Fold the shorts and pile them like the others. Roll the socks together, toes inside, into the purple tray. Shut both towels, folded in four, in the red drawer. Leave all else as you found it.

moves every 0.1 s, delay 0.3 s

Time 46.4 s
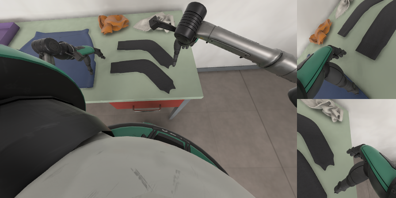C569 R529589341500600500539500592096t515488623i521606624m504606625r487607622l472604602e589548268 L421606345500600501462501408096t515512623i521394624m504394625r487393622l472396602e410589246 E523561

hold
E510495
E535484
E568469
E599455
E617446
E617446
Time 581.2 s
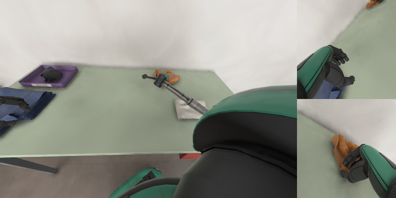C547 R531619405512593536528463588013t515531624i521558626m504560625r487558622l472561609e576584301 L376591305509597524466526410047t515484624i521422626m504422625r488421621l472420609e386560193 E466541

R500503499497500501500t500507500i500492498m500494500r500494499l500495500
R500504499497500501500t500509499i500496499m500493499l500495500
R500504499t500507498i499495498m500497498l500496500
Rt502524491i498485494m500493496r501495498
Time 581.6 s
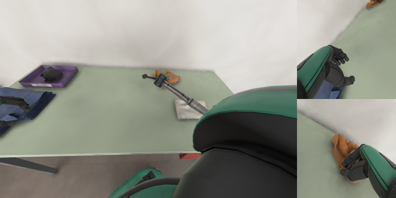C547 R531619405511593534528464589005t515534625i521554627m504554626r487552623l472555609e576584302 L376591305509597524466526410047t515484624i521422626m504422625r488421621l472420609e386560193 E466541

Rt504539481i497476489m501489494r502493497
Rt506546473i496471485m501486493r502492496
hold
Rm500486492
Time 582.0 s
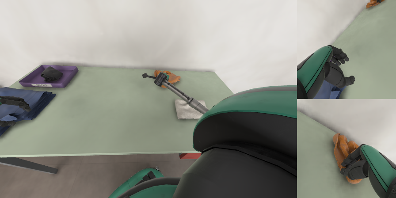C547 R531619405510594532528466590001t515537625i522553626m504551626r487550623l472550609e576584302 L376591305509597524466526410047t515484624i521422626m504422625r488421621l472420609e386560193 E466541

hold
R500502499
R500498497
R498492495
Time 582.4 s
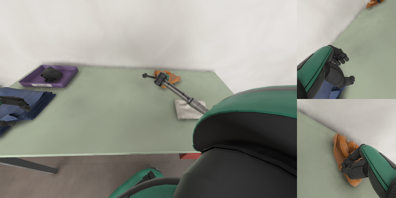C547 R531619405510594532528466590000t516539625i522552626m506551626r488545620l472549609e576584302 L376591305509597524466526410047t515484624i521422626m504422625r488421621l472420609e386560193 E466541

R496485493500498500500
R494481490500495500500
R491481486500490500500
R489483485500487500500
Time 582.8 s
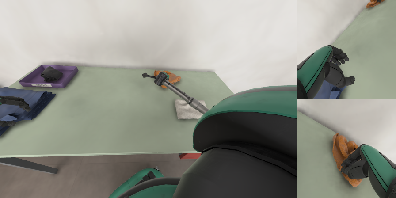C547 R530617404510594532528467590000t516540625i522552626m504551626r488543619l472549609e576584301 L376591305509597524466526410047t515484624i521422626m504422625r488421621l472420609e385560193 E466541

R487487484500487500500
R488490485500489500500
R489494487500492500500
R493496491500495500500
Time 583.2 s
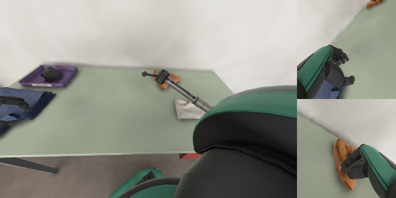C547 R527610399506594533517466593000t516540625i522552626m504551626r489542619l472549609e582581300 L376591305509597524466526410047t515484624i521422626m504422625r488421621l472420609e385560193 E466541

R496498496500497501500
R499499499
hold
hold
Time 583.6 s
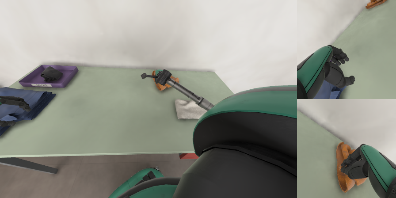C547 R522607394503594534506466594000t516540625i522552626m504551626r489542619l472549609e586579299 L376591305509597524466526410047t515484624i521422626m504422625r488421621l472420609e385560193 E466541

hold
hold
R499494499500499500500e503495503
R498487497501498500500
R496478495502496500500
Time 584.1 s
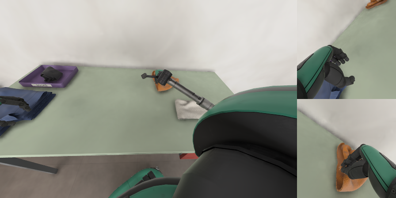C547 R522607393501594534504466594000t516540625i522552626m504551626r489542619l472549609e586579298 L376591305509597524466526410047t515484624i521422626m504422625r488421621l472420609e385560193 E466541

R494473493503494500500
R492470491503494500500
R491470490503494500500
R490470491503493500500
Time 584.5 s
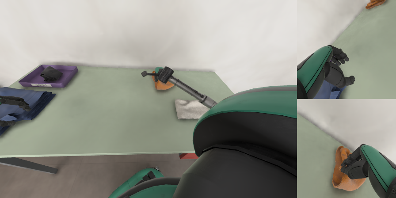C547 R521600392500593536500464593000t516540625i522552626m504551626r489542619l472549609e588577299 L376591305509597524466526410047t515484624i521422626m504422625r488421621l472420609e385560193 E466541

R490471491503493500500
R489471490503494500500e505489504
R488472489503494501500e503490505
R485473489503494501500e501492506
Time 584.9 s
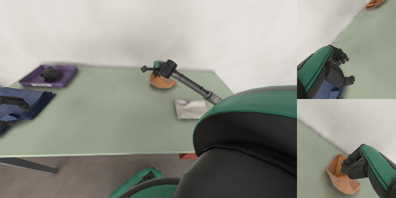C547 R517588388496592540492460591000t516540624i522552626m504550626r489542619l472549609e590573300 L376591305509597524466526410047t515484624i521422626m504422625r488421621l472420609e385560193 E466541

R484474489503494501500
R483473488503494501500
R482474487503494501500
R480475487503494501500
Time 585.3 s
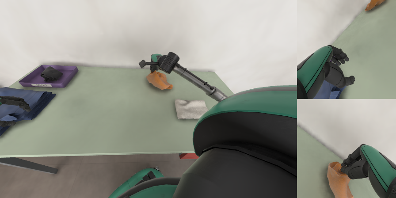C547 R511576384492590544484455588000t516540624i522552626m504550626r489542619l472549609e591569302 L376591305509597524466526410047t515484624i521422626m504422625r488421621l472420609e385560193 E466541

R480476487503494501500
R479476487503494501500
R478478487503494501500
R478479487503494501500
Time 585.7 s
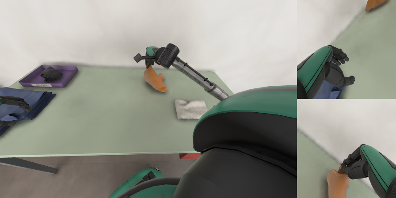C547 R504567379488588547478452585000t516540624i522552626m504550626r489542619l472549609e589568305 L376591305509597524466526410047t515484624i521422626m504422625r488421621l472420609e385560193 E466541

R478479487502494501500
R478480487502494501500
R478482486502494501500i496472485
R477483486502494501500
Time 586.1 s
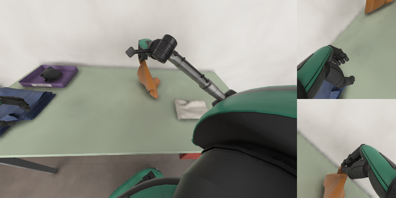C547 R493556374482585549471448580000t516540624i522552626m504550626r489542619l472549609e583569310 L376591305509597524466526410047t515484624i521422626m504422625r488421621l472420609e385560193 E466541

R476483486501495501500
R475483486501495501500
R474484485502495501500
R476487486502495501500
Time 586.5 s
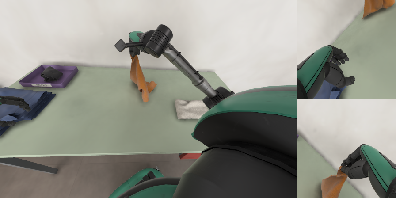C547 R483549368477584550465445576000t516540624i522552626m504550626r489542619l472549609e575569314 L376591305509597524466526410047t515484624i521422626m504422625r488421621l472420609e385560193 E466541

R479489488501495501500
R484491491501496501500
R488494493
R494497496
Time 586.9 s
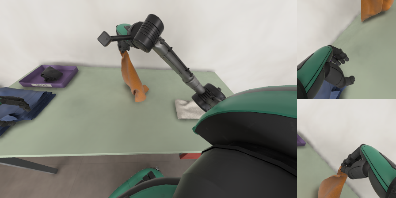C547 R474543363474583550461444573000t516540624i522552626m504550626r489542619l472549609e565569319 L376591305509597524466526410047t515484624i521422626m504422625r488421621l472420609e386560193 E466541

R498499498500499500500
Re503497501
hold
hold
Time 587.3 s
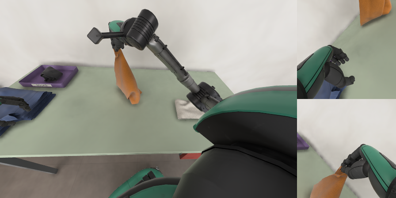C547 R468541360471582549459443571000t516540624i522552626m504550625r489542619l472549609e559569320 L376591305509597524466526410047t515484624i521422626m504422625r488421621l472420609e386560193 E466541

hold
hold
hold
hold
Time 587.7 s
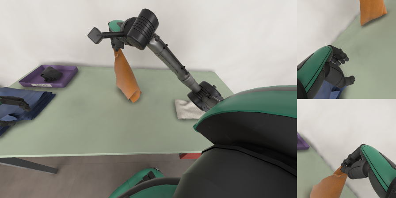C547 R468541360471582549458443571000t516540624i522552626m504550625r489542619l472549609e560568321 L376591305509597524466526410047t515484624i521422626m504422625r488421621l472420609e385560193 E466541

hold
hold
hold
hold
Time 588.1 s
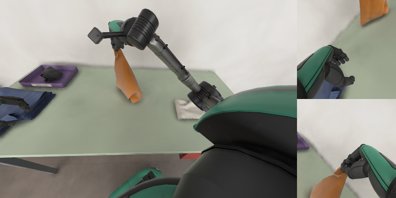C547 R468541360471582549458443571000t516540624i522552626m504550625r489542619l472549609e560568321 L376591305509597524466526410047t515484624i521422626m504422625r488421621l472420609e385560193 E466541

hold
hold
hold
hold
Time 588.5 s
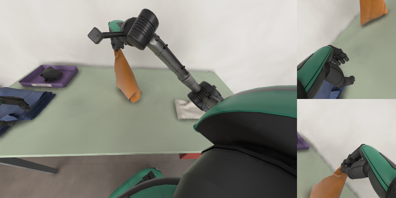C547 R468541360471582549458443571000t516540624i522552626m504550625r489542619l472549609e560568321 L376591305509597524466526410047t515484624i521422626m504422625r488421621l472420609e386560193 E466541

hold
hold
hold
hold
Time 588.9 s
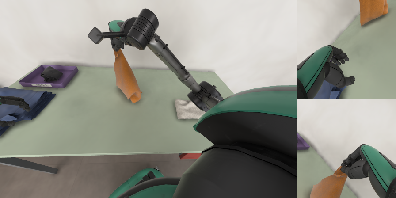C547 R468541360471582549458443571000t516540624i522552626m504550625r489542619l472549609e560568321 L376591305509597524466526410047t515484624i521422626m504422625r488421621l472420609e386560193 E466541

hold
hold
hold
hold
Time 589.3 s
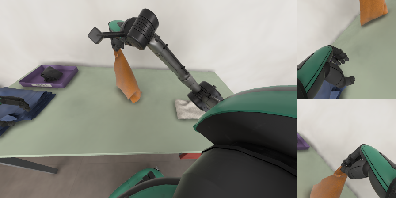C547 R468541360471582549458443571000t516540624i522552626m504550625r489542619l472549609e560568321 L376591305509597524466526410047t515484624i521422626m504422625r488421621l472420609e386560193 E466541

hold
hold
hold
hold
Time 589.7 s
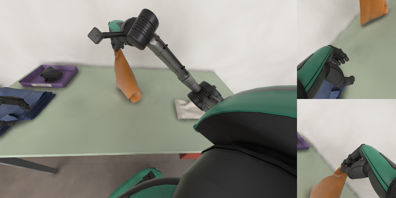C547 R468541360471582549458443571000t516540624i522552626m504550625r489542619l472549609e560568321 L376591305509597524466526410047t515484624i521422626m504422625r488421621l472420609e386560193 E466541

hold
hold
hold
hold
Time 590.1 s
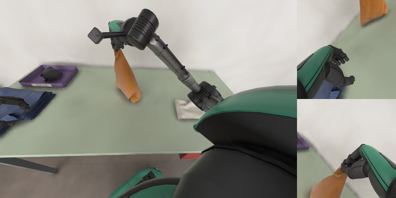C547 R468541360471582549458443571000t516540624i522552626m504550625r489542619l472549609e560568321 L376591305509597524466526410047t515484624i521422626m504422625r488421621l472420609e386560193 E466541

hold
hold
hold
hold
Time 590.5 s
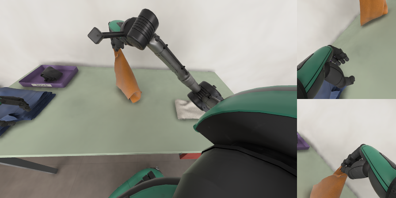C547 R468541360471582549458443571000t516540624i522552626m504550625r489542619l472549609e560568321 L376591305509597524466526410047t515484624i521422626m504422625r488421621l472420609e386560193 E466541

hold
hold
hold
hold
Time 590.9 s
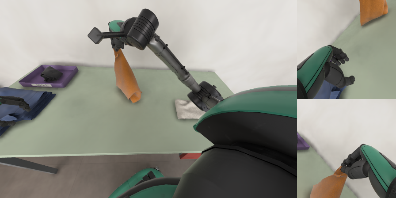C547 R468541360471582549458443571000t516540624i522552626m504550625r489542619l472549609e560568321 L376591305509597524466526410047t515484624i521422626m504422625r488421621l472420609e386560193 E466541

hold
hold
hold
hold
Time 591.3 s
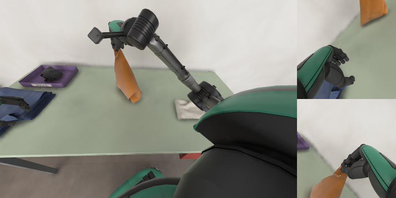C547 R468541360471582549458443571000t516540624i522552626m504550625r489542619l472549609e560568321 L376591305509597524466526410047t515484624i521422626m504422625r488421621l472420609e386560193 E466541

hold
hold
hold
hold
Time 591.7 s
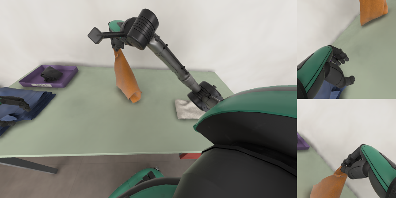C547 R468541360471582549458443571000t516540624i522552626m504550625r489542619l472549609e560568321 L376591305509597524466526410047t515484624i521422626m504422625r488421621l472420609e386560193 E466541

hold
hold
hold
hold
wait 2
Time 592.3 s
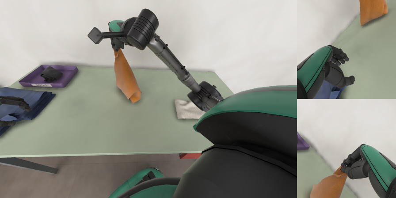C547 R468541360471582549458443571000t516540624i522552626m504550625r489542619l472549609e560568321 L376591305509597524466526410047t515484624i521422626m504422625r488421621l472420609e386560193 E466541

hold
hold
hold
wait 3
R498494500502500501500
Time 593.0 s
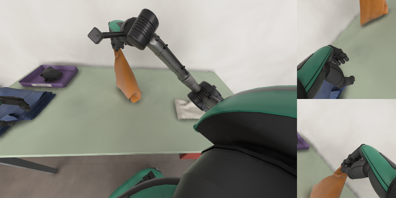C547 R468541360471582549458443571000t516540624i522552626m504550625r489542619l472549609e560568321 L376591305509597524466526410047t515484624i521422626m504422625r488421621l472420609e386560193 E466541

R494487500503499503500
R490479499505497504500
R487474498508496505500
R484472498509496506500
R483472498509495506500
R482473498509495506500
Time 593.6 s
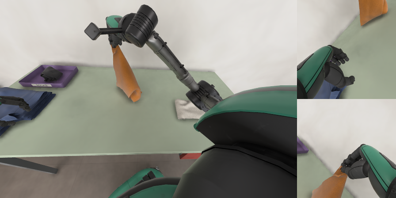C547 R466536360467579552459439568000t516540624i522551626m504550625r489542619l472549609e558568321 L376591305509597524466526410047t515484624i521422626m504422625r488421621l472420609e385560193 E466541

R481475498509496507500
R480477498508496506500
R478478498507496506500
R477479497506497505500
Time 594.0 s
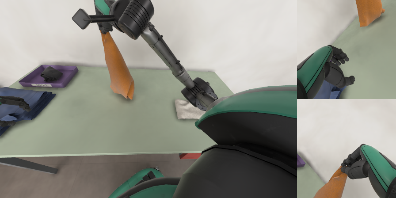C547 R458524359458569559460427556000t516541624i522551626m504550626r489542619l472549609e552566323 L376591305509597524466526410047t515484624i521422626m504422625r488421621l472420609e386560193 E466541

R477479496506497505500e481493503
R475480494506497505500e481493502
R475481493505497505500
R474481492505497505500
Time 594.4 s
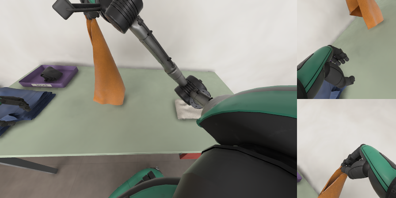C547 R449514359450559563464419547000t516541624i522551626m504550626r489542619l472549609e544564324 L376591305509597524466526410047t515484624i521422626m504422625r488421621l472420609e385560193 E466541

R472482491506497505500
R471484491506497505500
R471485490505497505500
R473487490504497505500
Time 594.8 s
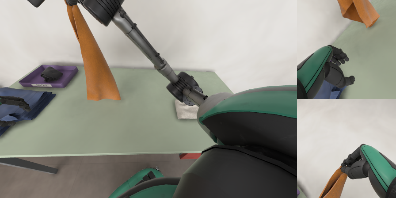C547 R438506356443551565467414539000t516541624i522551626m504550626r489542619l472549609e535562325 L376591305509597524466526410047t515484624i521422626m504422625r488421621l472420609e385560193 E466541

R475489490504497504500
R480493493504498503500e487495498
R486495495503499502500
R493497497
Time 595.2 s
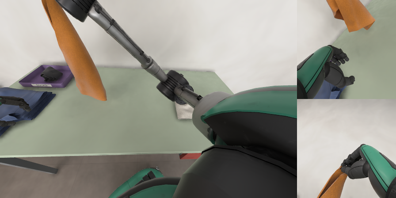C547 R426499352438542566472409531000t516541624i522551626m504550626r489542619l472549609e525560323 L376591305509597524466526410047t515484624i521422626m504422625r488421621l472420609e386560193 E466541

hold
hold
hold
hold
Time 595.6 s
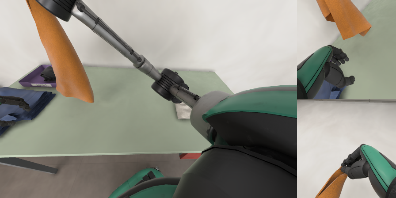C547 R419497350436538566473408527000t516541624i522551626m504550626r489542619l472549609e521558322 L376591305509597524466526410047t515484624i521422626m504422625r488421621l472420609e386560193 E466541

R500500500500499501500 L500500499 B500501499
R499500499 L500500498500499500500 B500502497
R498500498500499500500 L500500496 B501503495
R497499496 L499499494500499500500 B501503494
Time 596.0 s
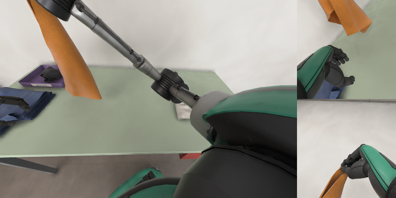C547 R419497350436538566473407527000t516541624i522551626m504550626r489542619l472549609e521558322 L376591305509597524466526410047t515484624i521422626m504422625r488421621l472420609e386560193 E466541

R497499496500498500500 L499499494500498500500 B501504492
R496500496500497500500 L499500493500498500500 B501506490
R496499495500497500500 L500500491500498500500 B501507487
R494499494500497500500 L499500490500497500500 B501508486
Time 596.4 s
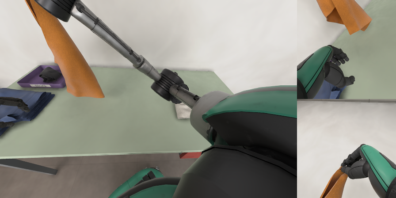C547 R418497349435538565473407527000t516541624i522551626m504550626r489542619l472549609e520558322 L376590303509597524467526409047t515484624i521422626m504422625r488421621l472420609e385560191 E466541

R494499493500497500500 L499500489500496500500 B502508485
R494500493500497500500 L499499488500496500500 B502509483
R494500493501496500500 L499500488500497500500 B502510481
R494500493501496500500 L500500487500497500500 B502511480
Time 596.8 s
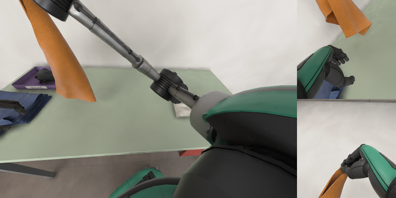C547 R416497347432538563472407526000t516541624i522551626m504550626r489542619l472549609e520558322 L376591300508597525470526408047t515484624i521422626m504422625r488421621l472420609e385558187 E466541

R493499491500496500500 L500500485500496500500 B502511479
R492499490500495500500 L500499484500495500500 B502512478
R493499490500495501500 L500499484500495500500 B502513477
R492500490500495500500 L500499484500496499500 B503513477
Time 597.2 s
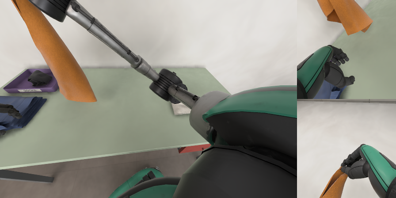C547 R413497344429538559471407524000t516541624i522551626m504550626r489542619l472549609e519558321 L375591295506597525475526407047t515484624i521422626m504422625r488421621l472420609e386555180 E466541

R492500490500495500500 L501500484500496499500 B503513476
R493499490500495500500 L501500484500495500500 B503513475
R493500490500495500500 L502500483500495500500 B502513475
R493499488500495500500 L502499482500495500500 B502514475
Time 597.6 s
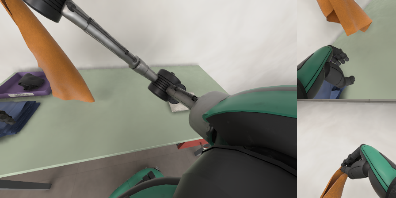C547 R410497340425538554469407522000t516541624i522551626m504550626r489542619l472549609e517558321 L375590288505597526481526405047t515484624i521422626m504422625r488421621l472420609e386550172 E466541

R493499488500495500500 L502499483500495500500 B503514475
R493499488500495500500 L502500483500495500500 B503514475
R493500490500495500500e499497500 L502501484499495500500 B503513475
R494500490500495501500e500497501 L503500484499495500500 B502513475
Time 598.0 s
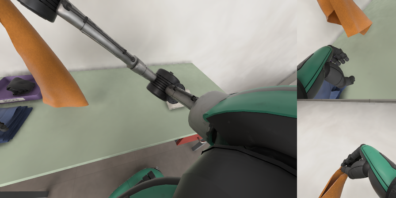C547 R407497336422538550468407520000t516541624i522551626m504550626r489542619l472549609e516557320 L376591282503596526487526404047t515484624i521422626m504422625r488421621l472420609e387541165 E466541

R495499489500495501500e499498500 L504499484500496500500 B502513476
R496500489500495500500 L504499484500496500500 B502513477
R495499488500495500500 L503499485500496500500 B503512478
R495500490500496500500 L503500486500496500500 B503511479
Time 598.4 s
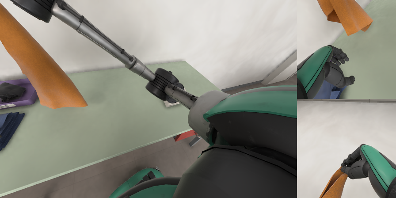C547 R403497331418538543467407517000t516541624i522551626m504550626r489542619l472549609e515556320 L377591274501597526495526403047t515484624i521422626m504422625r488421621l472420609e391531159 E466541

R496500492500496500500 L503500488500496500500 B502511480
R497499492500496500500 L503499489500496500500 B502510482
R497499491500497500500 L504499488500497500500 B502509483
R497499491500497500500 L503500489500497500500 B501508484
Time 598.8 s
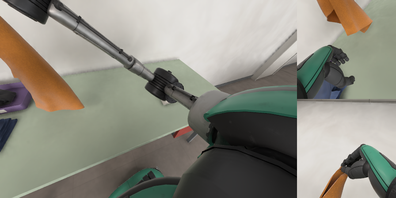C547 R401497327416538538466407516000t516541624i522551626m504550626r489542619l472549609e515556320 L378591269500597526500526403047t515484624i521422626m504422625r488421621l472420609e393521157 E466541

R497500494500497500500 L503500492500497500500 B501508486
R498499494500497500500 L503500492 B501507488
R498499495 L502499493499498500500 B501506489
R499500496500498500500 L502499495500498500500 B501505491
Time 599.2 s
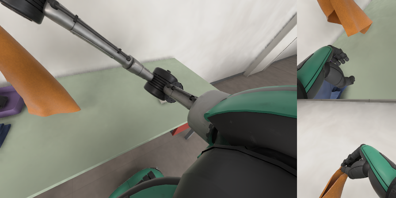C547 R399497323414538534465407514000t516541624i522551626m504550626r489542619l472549609e514556320 L379591263498596526506526404047t515484624i521422626m504422625r488421621l472420609e397515154 E466541

R500500496 L503500495 B501504493
L501499497500499500500 B501503495
R500500498 L501499498
B500501499
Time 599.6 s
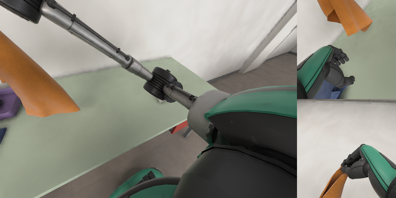C547 R398497320413538531464407512000t516541624i522551626m504550626r489542619l472549609e513555320 L380591261497597526509526404047t515484624i521422626m504422625r488421621l472420609e399511153 E466541

hold
hold
hold
hold
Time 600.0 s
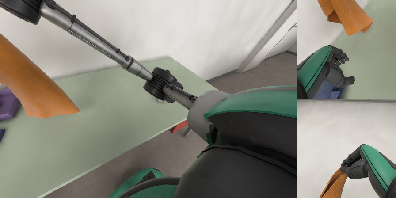C547 R398497319413538530464407512000t516541624i522551626m504550626r489542619l472549609e513555320 L381591260497597526510526404047t515484624i521422626m504422625r488421621l472420609e400510152 E466541

hold
E510500
E535499
E569498
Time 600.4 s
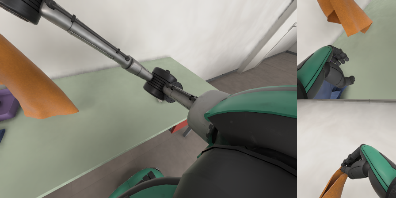C547 R398497319413538530464407512000t516541624i522551626m504550626r489542619l472549609e513555320 L381591260497597526510526404047t515484624i521422626m504422625r488421621l472420609e400510152 E466541

E598497
E610496
E602496
E574497
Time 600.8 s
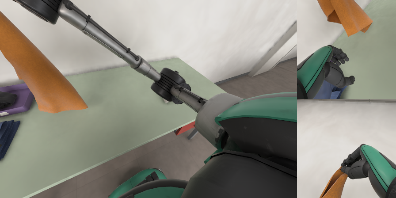C548 R409497330416538540466407516000t516541624i522551626m504550626r489542619l472549609e523555318 L385591273500597526499526403047t515484624i521422626m504422625r488421621l472420609e392510164 E472541

hold
hold
hold
hold
